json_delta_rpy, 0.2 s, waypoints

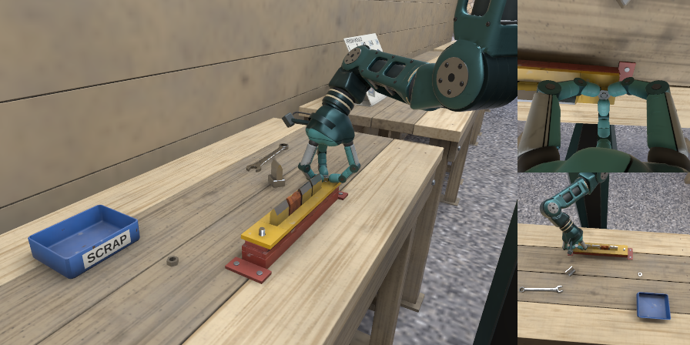R 268 -197 48, 1 -1 -100, -76 -65 0, 15, tips 0 -16 136, 14 8 137, -14 8 135. Base. Camera 301 563 389, 13 -91 -40, -99 -15 1

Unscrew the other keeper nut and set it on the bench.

{"arm": {"position": {"x": -0.1, "y": 0.0, "z": -0.1}, "rotation": {"roll": 0.1, "pitch": 0.5, "yaw": -12.5}, "grip": 0.12, "thumb": {"thumb_x": 0.0, "thumb_y": -2.0, "thumb_z": 0.0}, "index": {"index_x": 1.0, "index_y": 1.0, "index_z": 0.0}, "middle": {"middle_x": -1.0, "middle_y": 1.0, "middle_z": 1.0}}, "base": {"forward": 0.1, "left": 0.0, "turn_left": 0.0}}
